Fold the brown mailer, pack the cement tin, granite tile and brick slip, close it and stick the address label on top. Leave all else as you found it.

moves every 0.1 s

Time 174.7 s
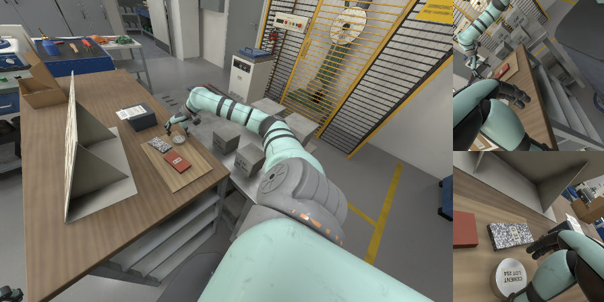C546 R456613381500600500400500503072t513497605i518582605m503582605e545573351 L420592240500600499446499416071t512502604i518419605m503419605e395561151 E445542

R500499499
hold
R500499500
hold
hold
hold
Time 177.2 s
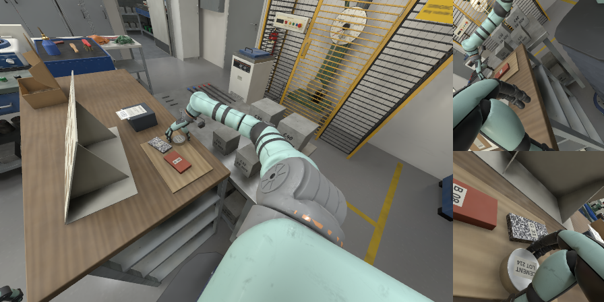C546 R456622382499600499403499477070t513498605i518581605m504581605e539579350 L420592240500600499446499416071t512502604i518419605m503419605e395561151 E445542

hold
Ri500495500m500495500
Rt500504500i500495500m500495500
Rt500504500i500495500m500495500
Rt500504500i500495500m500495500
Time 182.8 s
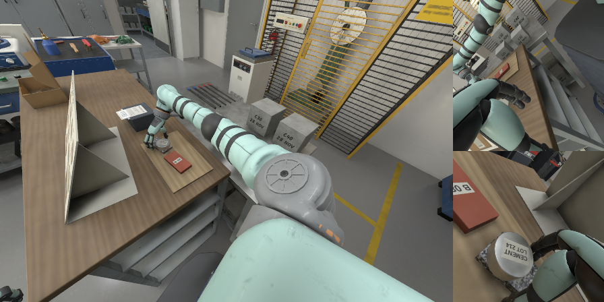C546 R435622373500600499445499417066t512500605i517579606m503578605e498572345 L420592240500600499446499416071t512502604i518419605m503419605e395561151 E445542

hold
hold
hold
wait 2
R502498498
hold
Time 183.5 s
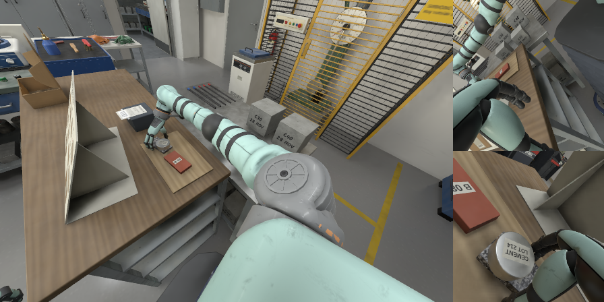C546 R436622373500600500445500417066t512500605i517579606m503578605e498572345 L420592240500600499446499416071t512502604i518419605m503419605e395561151 E445542

hold
hold
Rt500504500i500496500m500495500
hold
Rt500504500i500496500m500495500
Rt500504500i500496500m500495500
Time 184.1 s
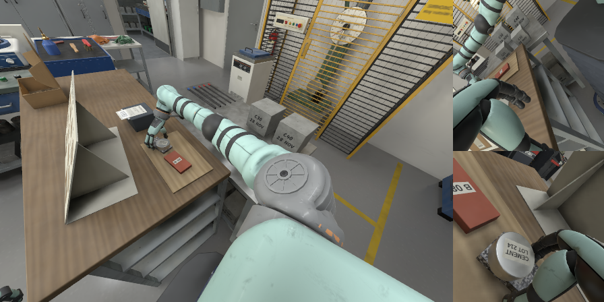C546 R436622373500600500445500417057t513504605i517574606m503573605e498572345 L420592240500600499446499416071t512502604i518419605m503419605e395561151 E445542

Rt500504500i500496500m500495500
Rt500504500i500496500m500495500
Rt500504500i500496500m500500499
Rt500504500i500496500m500501500
Rt500504500i500496500
Rt500501500i501500500m500499500
Rt501510499i500493499m500496499
Rt501520497i500486498m500492499
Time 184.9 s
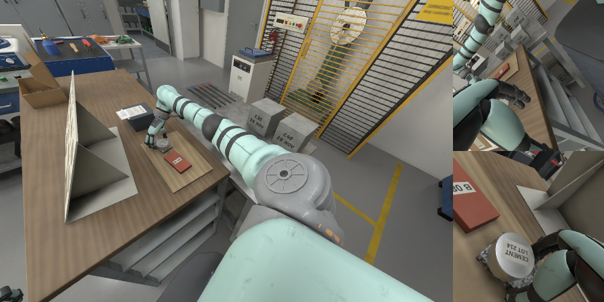C546 R436622373500600500445500417045t513511605i518569605m503569605e498572345 L420592240500600499446499416071t512502604i518419605m503419605e395561151 E445542

Rt502527494i499482497m500491498
hold
R502490499t502528493i499480496m500489498
R501477499
R505472495
R512475488500501500500
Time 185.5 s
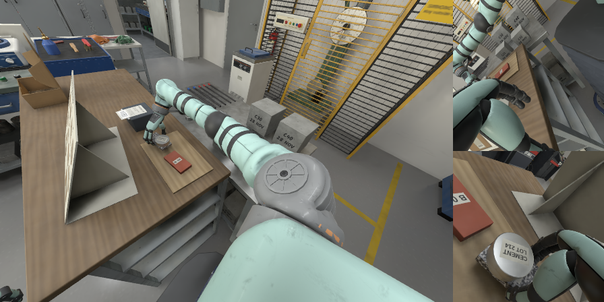C546 R436615373500600500445500417044t513512605i517568605m503568605e502571347 L420592239500600499446499416071t512502604i518419605m503419605e395561151 E445542

R521483481500503500500
R528491474499504500500
R532496470499503500500
R533497469499503500500
R533497469498504500500
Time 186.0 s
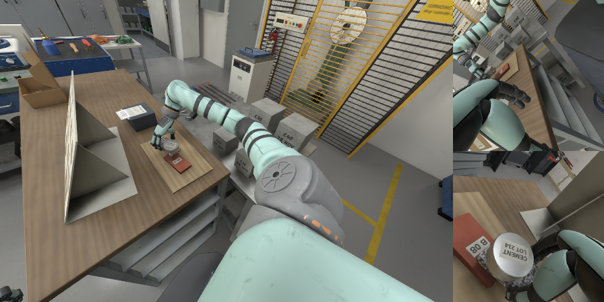C546 R450610359499600501440501420044t513512605i517568605m503568605e528577351 L420592239500600499446499416071t512502604i518419605m503419605e395561151 E445542

R532497470498504500500
R525498476
R512498488499501499500
hold
R500499499
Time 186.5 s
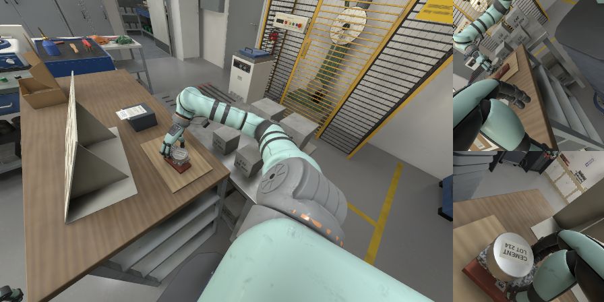C546 R460610350500600501436500423044t513512605i517568605m503568605e542577350 L420592240500600499446499416071t512502604i518419605m503419605e395561151 E445542

R500499499499500500500
R501503499
R502513499
R501517499
R501514499
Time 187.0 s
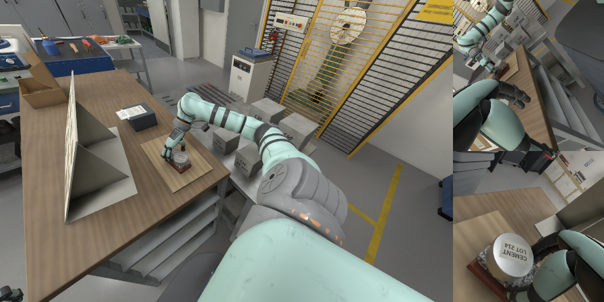C546 R460616350500600500436500423044t513512605i517568605m503568605e542580349 L420592240500600499446499416071t512502604i518419605m503419605e395561151 E445542

R501508499t500514498i500490499m501495499
R500502499t500501500i500499500m500499500
Rt500499500i500501500m500501500
R501498499t500499500i500502500m500502500
Rt500499500i500502500m500502500
Rt500498500i500503500m500503500
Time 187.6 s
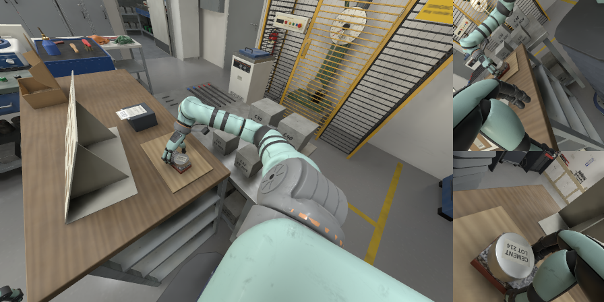C546 R461618350500600500436500423050t513508605i517571605m503571605e542582349 L420592240500600499446499416071t512502604i518419605m503419605e395561151 E445542

Rt500491499i500508500m500508500
Rt500488499i500512500m500512500
Rt500491500i501508500m500508500
Ri501503500
hold
hold
Rt500501500
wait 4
R500499499
hold
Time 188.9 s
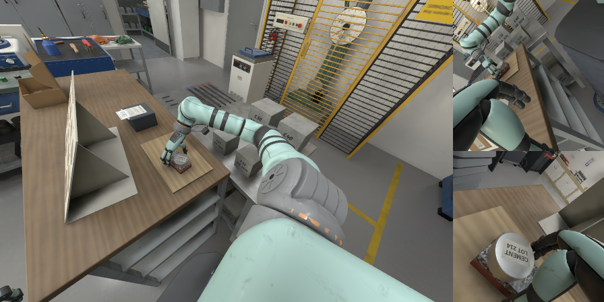C546 R460618350500600500436500423071t513498604i518582605m503581605e542582349 L420592240500600499446499416071t512502604i518419605m503419605e395561151 E445542

hold
hold
R501502500
R501505500
R500506499
R500506499
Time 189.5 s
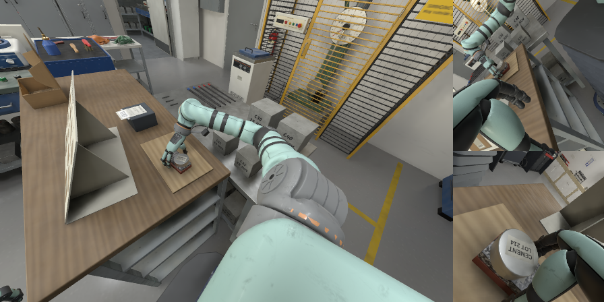C546 R460621350500600500436500423071t513498604i518582605m503581605e542583348 L420592240500600499446499416071t512502604i518419605m503419605e395561151 E445542

R501503499
hold
hold
Rt500503500i500498500m501497500
Rt500505500i500495500m501495500
Rt500505500m500495500
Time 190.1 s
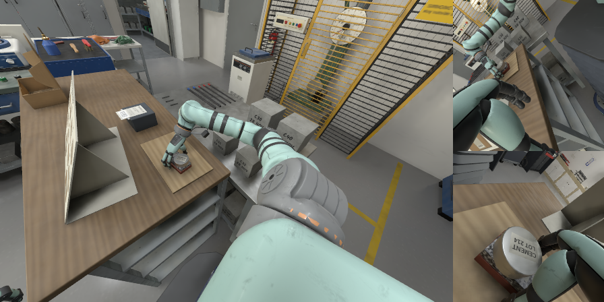C546 R460622350500600500436500423066t513501605i518579605m504579605e542584348 L420592240500600499446499416071t512502604i518419605m503419605e395561151 E445542

Rt500505500i500496500m500495500
Rt500505500i500495500m500495500
Rt500505500m500495500
Rt500504500i500495500m500495500
Rt500504500i500501500m500501500
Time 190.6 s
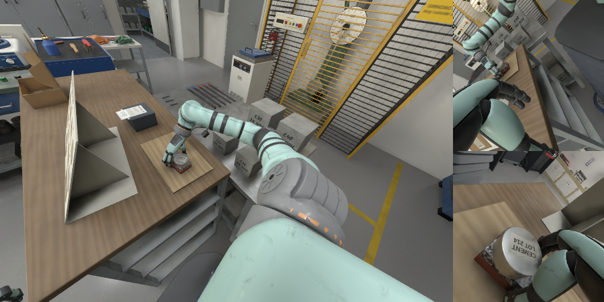C546 R460622350500600500436500423053t513507605i518573605m504573605e542584348 L420592240500600499446499416071t512502604i518419605m503419605e395561151 E445542

Rt500501500i500499500m500499500
Rt501513499i500492500m500495499
Rt501525496i499483499m500490499
Rt502534492i499477497m500487498
R501496499
R501486499t503534491i500476496m500486498
R500474499
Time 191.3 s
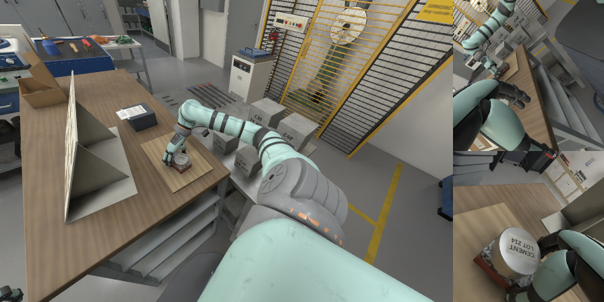C546 R461620350500600500436500423049t513510605i518571606m503571605e542582348 L420592240500600499446499416071t512502604i518419605m503419605e395561151 E445542

R500469499
R501467496
R501473485
R501480472500499500500
R502483464
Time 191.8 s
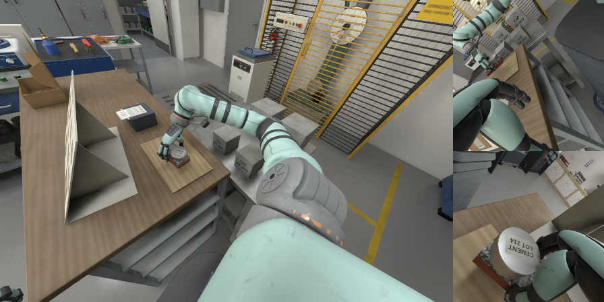C546 R461606344500600500437500423049t513510605i518571606m503571605e543575351 L420592240500600499446499416071t512502604i518419605m503419605e395561151 E445542

R502484462499499500500
R501485461499499500500
R501485461
R502485461499499500500e494500501
R502485461499498500500
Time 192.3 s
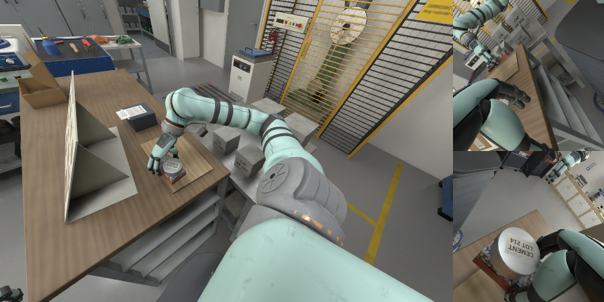C546 R461599323500600500438500422049t513510605i518571606m503571605e544573351 L420592240500600499446499416071t512502604i518419605m503419605e395561151 E445542

R501485461
R501485461
R502485461499499500500
R502486464
R501490477499499500500
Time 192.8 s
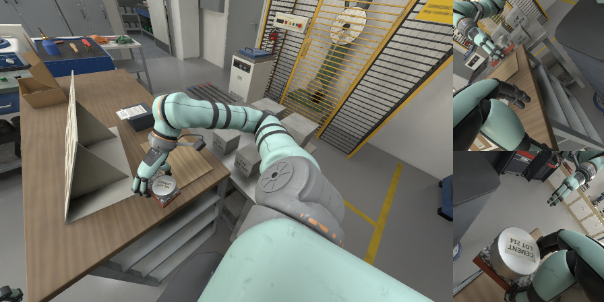C546 R462592303500600500439500420049t513510605i518571606m503571605e536570353 L420592240500600499446499416071t512502604i518419605m503419605e395561151 E445542

hold
hold
hold
hold
E501501
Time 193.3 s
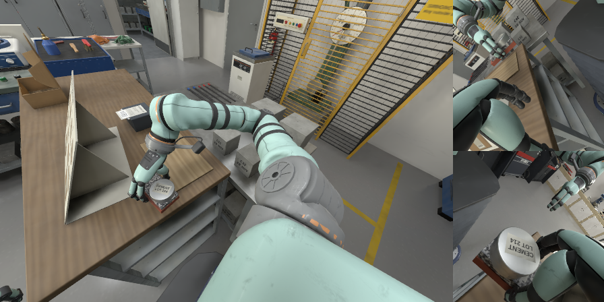C546 R462591301500600500440500420049t513510605i518571606m503571605e535570353 L420592240500600499446499416071t512502604i518419605m503419605e395561151 E445542

E516503
E545507
E579512
E609517
E628520
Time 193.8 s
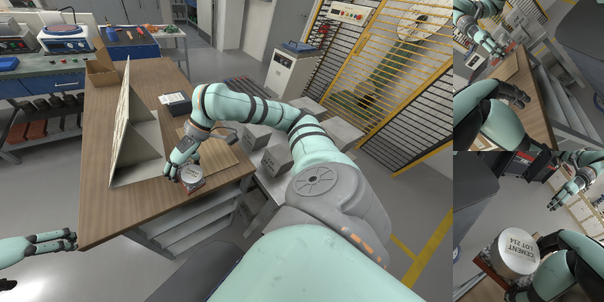C550 R483590309500600499420500440049t513510605i518571606m503571605e568569338 L425591262499600499424499435071t512502604i518419605m503419605e377560184 E461545

E633520
E624519
E602515
E568510
hold
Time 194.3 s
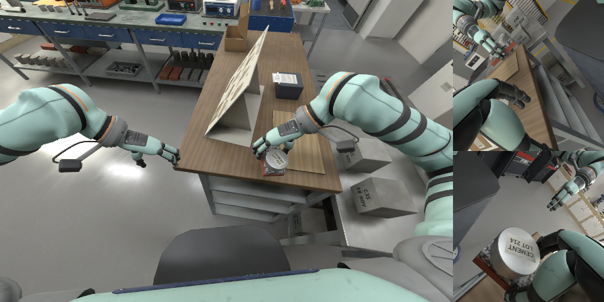C558 R531588305500600500400500498049t513510605i518571606m503571605e618566279 L457588300499600500400499491071t512502604i518419605m503419605e372557265 E497550

hold
hold
hold
hold
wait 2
B500501499
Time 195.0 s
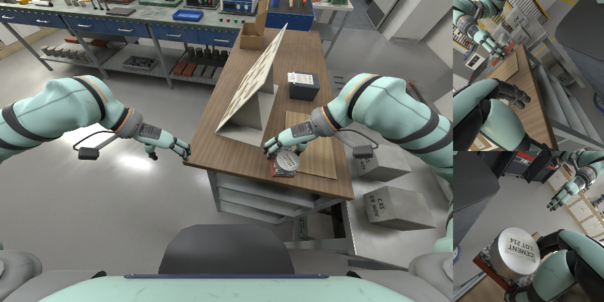C558 R535588303500600500400500503049t513510605i518571606m503571605e620566274 L461588302499600500400499496071t512502604i518419605m503419605e374557271 E500550

B500505495
B499510489
B499515483
B499520478
B499525472
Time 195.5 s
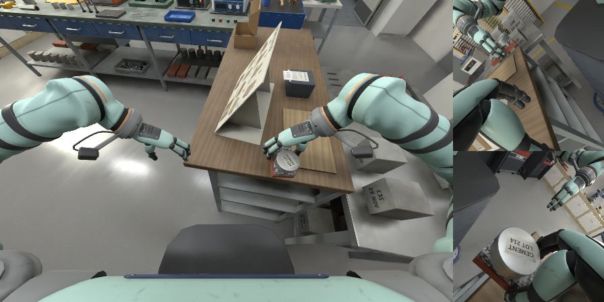C558 R535588303500600500400500503049t513510605i518571606m503571605e620566275 L460588302499600500400499496071t512502604i518419605m503419605e374557270 E500550

B500530467
B500534462
B499538457
B499543452
B499547448
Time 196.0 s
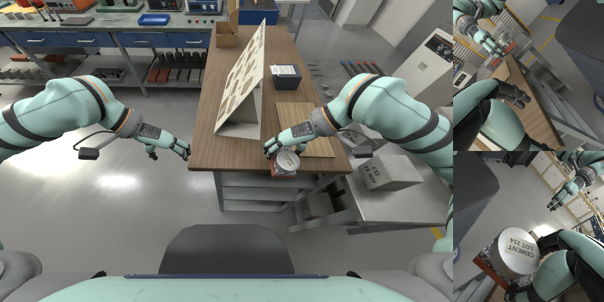C558 R535588303499600500400499503049t513510605i518571606m503571605e621566276 L460588302499600500400499496071t512502604i518419605m503419605e375557269 E500550

B500550444
B500554440
B500558437
B500560433
B500563430
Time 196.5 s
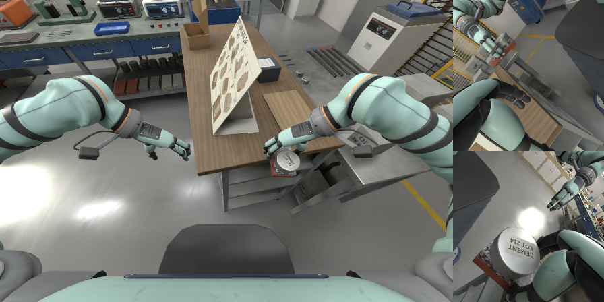C558 R535588303500600500400500503049t513510605i518571606m503571605e622566278 L460588302499600500400499496071t512502604i518419605m503419605e376557268 E500550

B501565428
B501567425
B501570422
B501571421
B501572420
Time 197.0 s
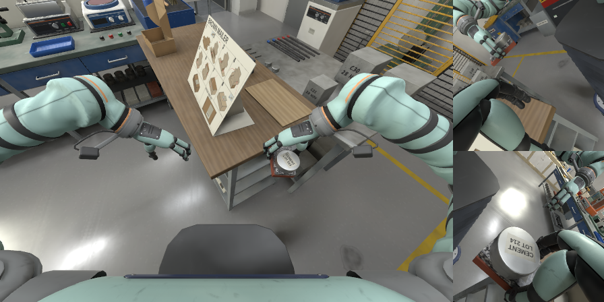C558 R535588303500600500400500503049t513510605i518571606m503571605e622566278 L461588303499600500400499496071t512502604i518419605m503419605e376558268 E500550

B501572420
B501573419
B501573419
B502573418
B502572420
